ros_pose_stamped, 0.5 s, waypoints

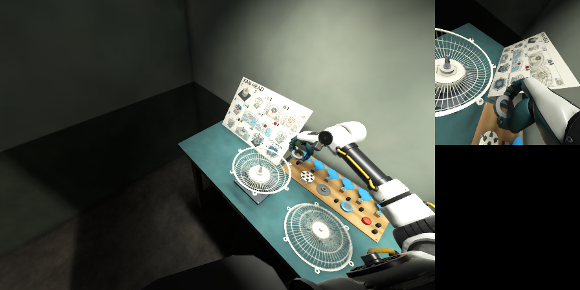R 462 -489 136, 1 2 -100, 97 23 2, 45, tips 15 16 124, 24 77 126, 6 76 125, -10 43 56, -22 42 51. Base. Head -15 46. Camera 70 -28 708, 67 -18 -72, -26 -97 0
pose: {position: {x: 0.4623, y: -0.4886, z: 0.1358}, orientation: {x: -0.622, y: -0.783, z: -0.011, w: 0.000}}
gripper: {position: 0.0454}
thumb: {thumb_x: 0.0150, thumb_y: 0.0158, thumb_z: 0.1244}
index: {index_x: 0.0236, index_y: 0.0766, index_z: 0.1256}
middle: {middle_x: 0.0059, middle_y: 0.0757, middle_z: 0.1253}
ring: {ring_x: -0.0099, ring_y: 0.0431, ring_z: 0.0558}
little: {little_x: -0.0218, little_y: 0.0416, little_z: 0.0512}
base: {forward: 0.0000, left: 0.0000, turn_left: 0.000}
head: {pan: -0.262, tilt: 0.802}

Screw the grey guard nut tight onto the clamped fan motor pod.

pose: {position: {x: 0.4527, y: -0.3680, z: 0.1681}, orientation: {x: -0.520, y: -0.854, z: -0.004, w: 0.002}}
gripper: {position: 0.0307}
thumb: {thumb_x: 0.0162, thumb_y: 0.0325, thumb_z: 0.1215}
index: {index_x: 0.0227, index_y: 0.0679, index_z: 0.1245}
middle: {middle_x: 0.0060, middle_y: 0.0670, middle_z: 0.1233}
ring: {ring_x: -0.0100, ring_y: 0.0437, ring_z: 0.0554}
little: {little_x: -0.0211, little_y: 0.0407, little_z: 0.0520}
head: {pan: -0.261, tilt: 0.802}
